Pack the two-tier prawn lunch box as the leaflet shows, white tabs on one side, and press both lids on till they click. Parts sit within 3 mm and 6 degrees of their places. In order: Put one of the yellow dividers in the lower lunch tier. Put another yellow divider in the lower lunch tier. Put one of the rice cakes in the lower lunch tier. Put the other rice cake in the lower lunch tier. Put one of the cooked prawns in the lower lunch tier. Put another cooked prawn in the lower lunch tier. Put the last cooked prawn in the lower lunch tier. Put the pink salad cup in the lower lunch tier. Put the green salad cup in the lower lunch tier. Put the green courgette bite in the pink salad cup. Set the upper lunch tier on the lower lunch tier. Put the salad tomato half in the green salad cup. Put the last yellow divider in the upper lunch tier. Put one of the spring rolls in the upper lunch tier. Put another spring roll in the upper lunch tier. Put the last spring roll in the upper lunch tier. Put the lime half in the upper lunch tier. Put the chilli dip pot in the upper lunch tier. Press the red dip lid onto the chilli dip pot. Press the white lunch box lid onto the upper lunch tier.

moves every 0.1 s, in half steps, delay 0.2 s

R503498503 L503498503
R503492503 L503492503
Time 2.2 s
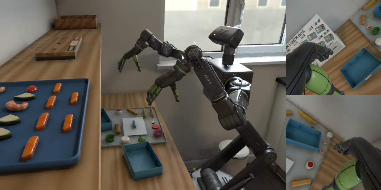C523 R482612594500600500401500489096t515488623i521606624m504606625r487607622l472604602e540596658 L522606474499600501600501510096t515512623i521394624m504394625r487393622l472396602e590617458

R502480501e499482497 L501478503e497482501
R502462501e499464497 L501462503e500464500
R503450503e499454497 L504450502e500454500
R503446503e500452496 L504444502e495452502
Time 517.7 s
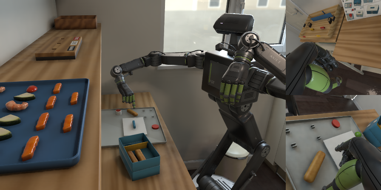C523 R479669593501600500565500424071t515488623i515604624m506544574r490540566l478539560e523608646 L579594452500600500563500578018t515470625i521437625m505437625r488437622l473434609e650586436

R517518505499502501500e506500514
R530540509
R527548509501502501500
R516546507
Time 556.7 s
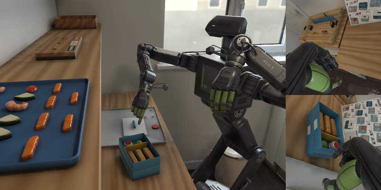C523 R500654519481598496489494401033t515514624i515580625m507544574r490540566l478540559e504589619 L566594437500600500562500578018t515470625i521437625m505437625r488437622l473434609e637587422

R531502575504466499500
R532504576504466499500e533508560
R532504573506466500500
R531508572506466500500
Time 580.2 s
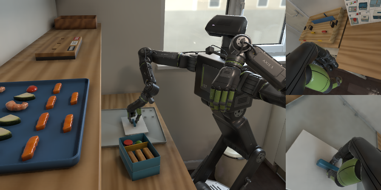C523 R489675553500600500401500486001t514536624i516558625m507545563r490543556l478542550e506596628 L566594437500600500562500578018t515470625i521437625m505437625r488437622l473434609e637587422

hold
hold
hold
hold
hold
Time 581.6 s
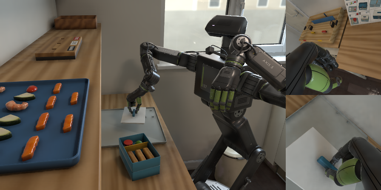C523 R489656552500600500401500486001t518536624i516558625m507545563r490543556l478542550e508588630 L566594437500600500562500578018t515470625i521437625m505437625r488437622l473434609e637587422

R504484404500494500500e473482407
R507492398499494501500e477490400
R509496399499494501500e484496398
R510494401499492501500e490498407
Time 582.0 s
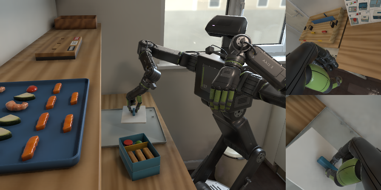C523 R490652533500600500402500482001t518536624i516558625m507545563r490543556l478542550e503584611 L566595437500600500562500578018t515470625i521437625m505437625r488437622l473434609e637587422

R509494402497492500500e497502405
R509494402497494500500t501526489e503504408
R507496401499494501500e509506408
R507496401499492501500e514508408
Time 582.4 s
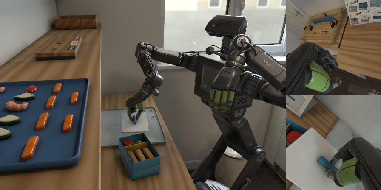C523 R492652510500600499403500477001t517536624i516558625m507545563r490543556l478542550e503584590 L566594437500600500562500578018t515470625i521437625m505437625r488437622l473434609e637587422

R506494402499492501500
R506494405499494501500
R506496416497494503500
R506496436
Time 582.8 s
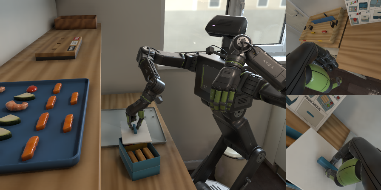C523 R493651488500600500404500472001t517536624i516558625m507545563r490543556l478542550e507586571 L566595437500600500562500578018t515470625i521437625m505437625r488437622l473434609e637587422

R502494466497498500500
Rt500526489i505474488
hold
hold
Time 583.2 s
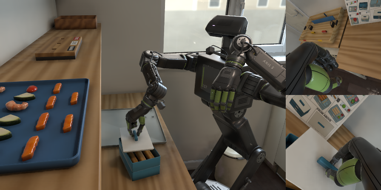C523 R494651478500600499405499470001t517536624i516558625m507545563r490543556l478542550e509588563 L566595437500600500562500578018t515470625i521437625m505437625r488437622l473434609e637587422

hold
R501498501
R508502491499498501500
R521508476499496501500t506526489e515502470
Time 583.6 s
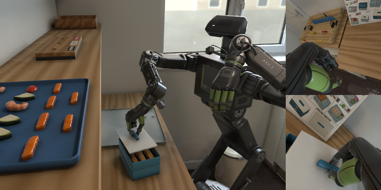C523 R494651478499600498405499470001t513536624i516558625m507545563r490543556l478542550e509588563 L566594437500600500562500578018t515470625i521437625m505437625r488437622l473434609e637587422

R525514471500496500500
R518518481501496501500
R507518493
hold
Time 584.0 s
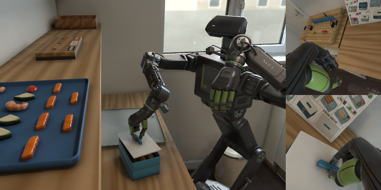C523 R498655473499600499406499467001t513536624i516558625m507545563r490543556l478542550e512590558 L566595437500600500562500578018t515470625i521437625m505437625r488437622l473434609e637587422

hold
R501496504
hold
hold
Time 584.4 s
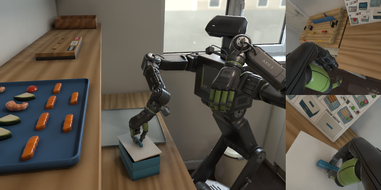C523 R498656473499600499406498467001t513536624i516558625m507545563r490543556l478542550e512590557 L566594437500600500562500578018t515470625i521437625m505437625r488437622l473434609e636587422

hold
hold
R501496504
hold
Rt507526489i505475488
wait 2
R500498503499502499500
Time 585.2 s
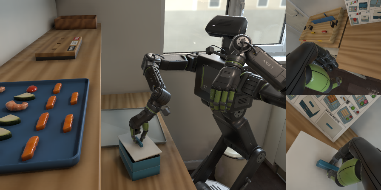C523 R498656473499600499406498467001t514536624i516558625m507545563r490543556l478542550e512590557 L566594437500600500562500578018t515470625i521437625m505437625r488437622l473434609e637587422

R500498503499504499500
R501498504500506500500
R503498503499506501500e501514493
R501500501499506501500e500522494
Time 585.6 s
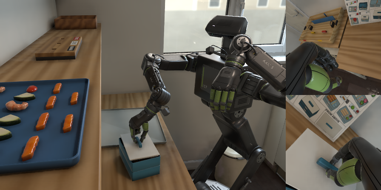C523 R498656473499600498405499469001t516536624i516558625m507545563r490543556l478542550e512591557 L566595437500600500562500578018t515470625i521437625m505437625r488437622l473434609e637587422

R500500503500506500500e501520493
R501500504500506500500e501516496
R503498503499506501500e501516496
Re503508494
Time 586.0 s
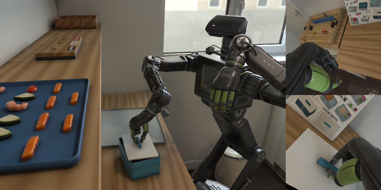C523 R498657473499600498404498473001t516536624i516558625m507545563r490543556l478542550e512594556 L566595437500600500562500578018t515470625i521437625m505437625r488437622l473434609e637587422

hold
Rt503526489
hold
hold
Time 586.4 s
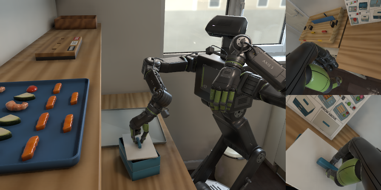C523 R498657473498600498403498475001t516536624i516558625m507545563r490543556l478542550e512595556 L566595437500600500562500578018t515470625i521437625m505437625r488437622l473434609e637587422

hold
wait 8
R500496503500498500500
Rt502523491i504477490
R501496504501496499500t502521492i504479491
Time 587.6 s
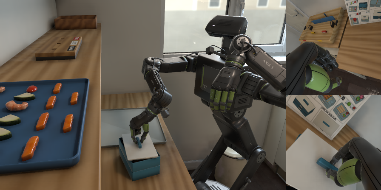C523 R498657473498600498403498475001t516536624i516558625m507545563r490543556l478542550e512595556 L566595437500600500562500578018t515470625i521437625m505437625r488437622l473434609e637587422

R501496504501492499500t501520493i503481492
R500498503500490500500t502519493
R499498504500490500500t504518494i502482493
R500498506501490499500t504518494i503483494
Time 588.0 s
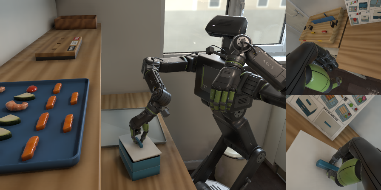C523 R498657473499600499405498470001t514535624i516558625m507545563r490543556l478542550e511595557 L566595437500600500562500578018t515470625i521437625m505437625r488437622l473434609e637587422

R500496503501490499500t504517494i503484494
R501498501501490499500
R500498503500492500500
R501498504500494500500t503516494
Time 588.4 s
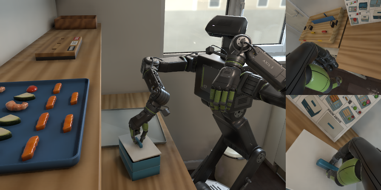C523 R498657473500600500407500462001t515535624i516559625m507545563r490543556l478542550e511595559 L566594437500600500562500578018t515470625i521437625m505437625r488437622l473434609e637587422

hold
R501496504500498500500
hold
hold
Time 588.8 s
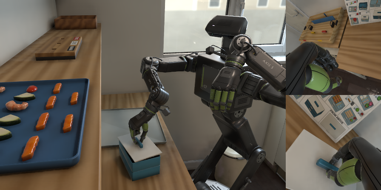C523 R498657473500600500409500460002t515535624i517559625m507545563r490543556l478542550e510595560 L566595437500600500562500578018t515470625i521437625m505437625r488437622l473434609e637587422

hold
hold
R501498501500502500500
hold
R500498503500502500500
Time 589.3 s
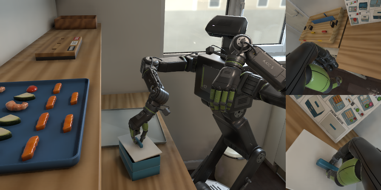C523 R498657473500600500409500459002t515535624i517559625m507545563r490543556l478542550e510595560 L566595437500600500562500578018t515470625i521437625m505437625r488437622l473434609e637587422

hold
R501498504499504501500
hold
R501498501500504500500
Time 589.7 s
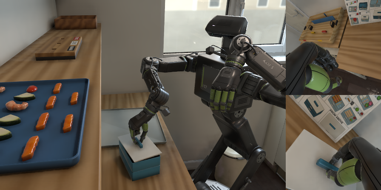C523 R498657473500600500408500461002t515535624i517559625m507545563r490543556l478542550e510596559 L566595437500600500562500578018t515470625i521437625m505437625r488437622l473434609e637587422

hold
R500496503500502500500
R501496504499502501500
hold
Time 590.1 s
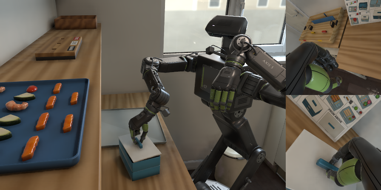C523 R498657473499600500407500463002t515535624i517559625m507545563r490543556l478542550e511596558 L566595437500600500562500578018t515470625i521437625m505437625r488437622l473434609e637587422

hold
hold
hold
hold
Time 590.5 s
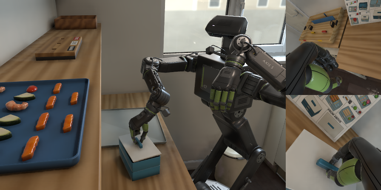C523 R498657473499600500407499464002t515535624i517559625m507545563r490543556l478542550e511596559 L566594437500600500562500578018t515470625i521437625m505437625r488437622l473434609e637587422

R500498503500502500500
R500498503500504500500
R503498503499504501500
hold
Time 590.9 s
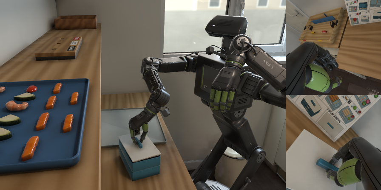C523 R498657473499600500406499466002t515535624i517559625m507545563r490543556l478542550e511596558 L566595437500600500562500578018t515470625i521437625m505437625r488437622l473434609e637587422

R503498503500502500500
R500498503500502500500t504516495
hold
R500500503
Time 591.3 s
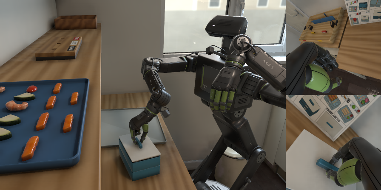C523 R498657473499600500406498467002t515535624i517559625m507545563r490543556l478542550e511596558 L566595437500600500562500578018t515470625i521437625m505437625r488437622l473434609e637587422

R501502504
R501502504
R500504503
R500508503
hold
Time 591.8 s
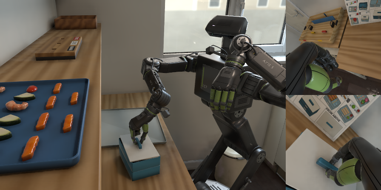C523 R498658473498600499406498467002t516535624i517559625m507545563r490543556l478542550e511596558 L566594437500600500562500578018t515470625i521437625m505437625r488437622l473434609e637587422

R501508504
hold
hold
hold
R501506504
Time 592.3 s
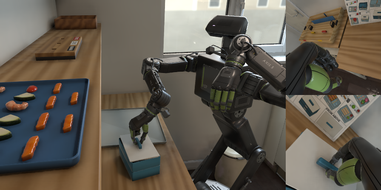C523 R498658473498600499406498467002t516535624i517558625m507545563r490543556l478542550e511597558 L566594437500600500562500578018t515470625i521437625m505437625r488437622l473434609e636587422

R501502504
R500500503
R500498503
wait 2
R501498504500498500500
R501498504500496500500
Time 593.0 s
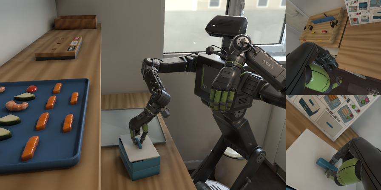C523 R498658473498600499406498467002t516535624i517558625m507545563r490543556l478542550e511596558 L566595437500600500562500578018t515470625i521437625m505437625r488437622l473434609e636587422

R501498504500496500500
R500498503499496501500t501516494
R500498503499494501500
hold
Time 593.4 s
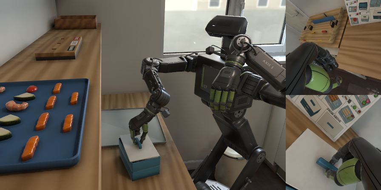C523 R498658473498600499407498464002t517535624i517558625m507545563r490543556l478542550e511596559 L566594437500600500562500578018t515470625i521437625m505437625r488437622l473434609e636587422

R501498504500496500500
hold
R501498501500498500500
R501498501500498500500
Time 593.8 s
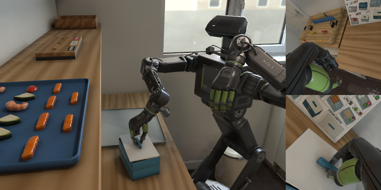C523 R498658473498600499408498462002t517535624i516559625m507545563r490543556l478542550e510596559 L566594437500600500562500578018t515470625i521437625m505437625r488437622l473434609e637587422

hold
hold
R501498504500498500500
hold
R501498504500498500500
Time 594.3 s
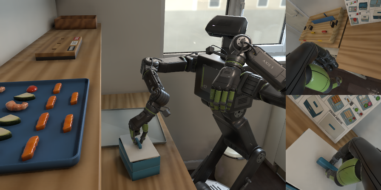C523 R498658473498600499408498461002t517535624i516559625m507545563r490543556l478542550e510596559 L566594437500600500562500578018t515470625i521437625m505437625r488437622l473434609e637587422

R500498503500496500500
hold
R501498504500498500500
R501498504500496500500
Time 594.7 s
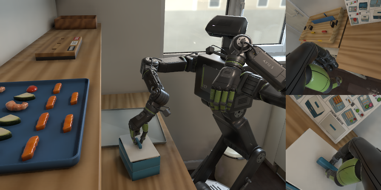C523 R498658473498600499409498458002t517535624i516559625m507545563r490543556l478542550e510596560 L566594437500600500562500578018t515470625i521437625m505437625r488437622l473434609e637587422

hold
R500498503500498500500
R500498503500496500500t499516494
Re501492499
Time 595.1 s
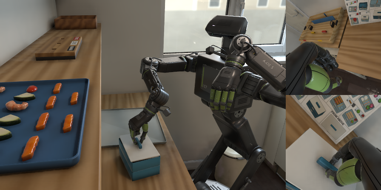C523 R498658473498600500410498457002t517535624i516559625m507545563r490543556l478542550e510596560 L566594437500600500562500578018t515470625i521437625m505437625r488437622l473434609e637587422

R503498503
hold
hold
hold
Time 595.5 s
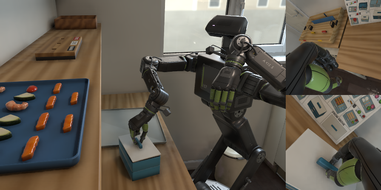C523 R498658473498600500411498455002t516535624i516559625m507545563r490543556l478542550e510595561 L566595437500600500562500578018t515470625i521437625m505437625r488437622l473434609e637587422

R500496503497502500500
hold
R500498503
hold
R500498503500502500500
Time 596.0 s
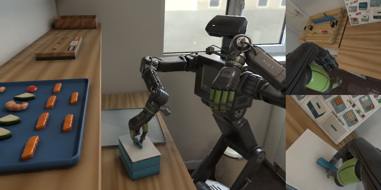C523 R498658473498600499410498456002t516535624i516559625m507545563r490543556l478542550e510595561 L566594437500600500562500578018t515470625i521437625m505437625r488437622l473434609e637587422

hold
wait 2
R501496501500502500500
hold
R503498503
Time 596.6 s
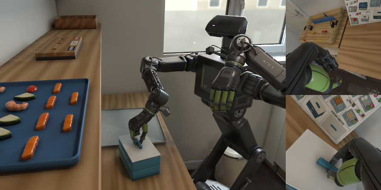C523 R497658473498600499410498457002t516535624i516559625m507545563r490543556l478542550e510596560 L566595437500600500562500578018t515470625i521437625m505437625r488437622l473434609e637587422

hold
hold
R503496503500502500500
hold
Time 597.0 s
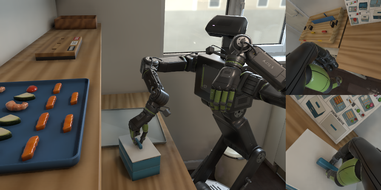C523 R498658473498600499409498458002t516535624i516559625m507545563r490543556l478542550e510596560 L566595437500600500562500578018t515470625i521437625m505437625r488437622l473434609e637587422

hold
hold
R500500503
hold
R500502503
